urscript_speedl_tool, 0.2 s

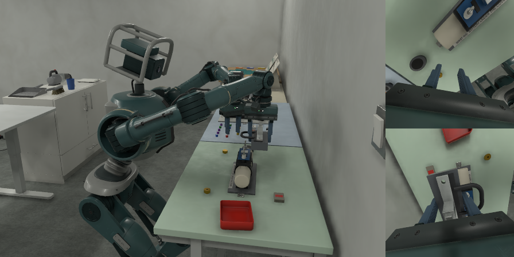R 236 397 1146, 1 100 -1, -98 1 19, 55. L 170 451 1404, 1 100 0, -92 0 -40, 40. Base. Camera 598, 0 30 95, 100 0 0

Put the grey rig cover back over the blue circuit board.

speedl(in_tool([-0.204, 0.127, -0.022, 0.03, -0.02, 0.00]), a=5) # right
rq_move(138) # right
speedl(in_tool([-0.171, -0.044, 0.083, 0.01, 0.02, -0.68]), a=5) # left
rq_move(162) # left
set_base([0.000, 0.000, 0.00])
